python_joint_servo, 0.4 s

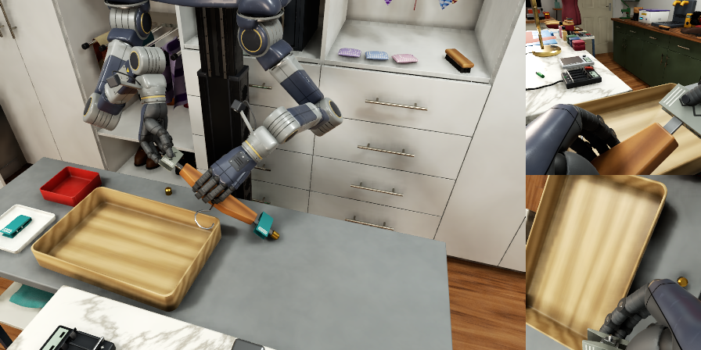R joints -5 52 -47 100 28 -105 172, 478 101 203, 47 75 -47, 8 -57 -82, 10, tips 14 33 124, 23 57 126, 6 58 125, -10 40 61, -21 39 55. L joints 80 44 -75 103 79 -62 8, 483 198 144, 2 -64 -77, -98 15 -14, 40, tips 16 -19 124, 21 -73 125, 5 -74 125, -12 -73 121, -28 -70 109. Torso joints 625. Base. Camera 1142 561 743, -75 -24 -61, -31 95 0
right.servo_j([-0.085, 0.909, -0.827, 1.740, 0.487, -1.840, 3.001])
right.gripper.move(0.010)
right.move_thumb(0.014, 0.033, 0.124)
right.move_index(0.023, 0.057, 0.126)
right.move_middle(0.006, 0.058, 0.125)
right.move_ring(-0.010, 0.040, 0.061)
right.move_little(-0.021, 0.039, 0.055)
left.servo_j([1.393, 0.761, -1.314, 1.801, 1.387, -1.080, 0.141])
left.gripper.move(0.040)
left.move_thumb(0.016, -0.019, 0.124)
left.move_index(0.021, -0.073, 0.125)
left.move_middle(0.005, -0.074, 0.125)
left.move_ring(-0.012, -0.073, 0.121)
left.move_little(-0.028, -0.070, 0.109)
torso.move(0.625)
base.move(0.000, 0.000, 0.000)

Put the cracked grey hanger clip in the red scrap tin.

right.servo_j([-0.028, 0.924, -0.780, 1.806, 0.529, -1.913, 2.958])
right.gripper.move(0.000)
right.move_thumb(0.018, 0.054, 0.116)
right.move_index(0.022, 0.045, 0.121)
right.move_middle(0.006, 0.048, 0.121)
right.move_ring(-0.010, 0.041, 0.057)
right.move_little(-0.021, 0.040, 0.052)
left.servo_j([1.395, 0.763, -1.312, 1.798, 1.386, -1.082, 0.140])
left.gripper.move(0.025)
left.move_thumb(0.016, -0.058, 0.110)
left.move_index(0.020, -0.053, 0.120)
left.move_middle(0.005, -0.060, 0.120)
left.move_ring(-0.012, -0.068, 0.120)
left.move_little(-0.027, -0.068, 0.109)
